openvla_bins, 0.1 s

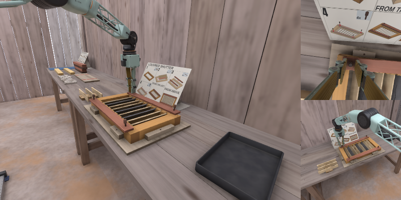R -133 -79 1090, 1 93 37, 61 28 -74, 28. Camera 388, 3 -94 -34

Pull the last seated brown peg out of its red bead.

128 128 128 128 128 128 0
